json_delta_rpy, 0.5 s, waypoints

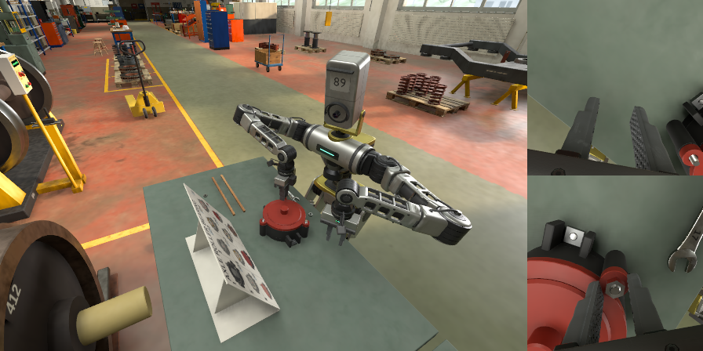R 303 -48 87, 0 0 -100, -93 -37 0, 26. L 352 259 121, 0 0 -100, 37 -93 0, 32. Base. Camera 888 539 774, -51 -64 -58, -78 62 0

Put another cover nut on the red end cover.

{"right": {"position": {"x": 12.9, "y": -16.8, "z": 36.2}, "rotation": {"roll": 0.0, "pitch": 0.0, "yaw": 5.9}}, "left": {"position": {"x": -90.4, "y": -161.7, "z": 1.2}, "rotation": {"roll": 0.1, "pitch": -0.3, "yaw": -8.6}}}
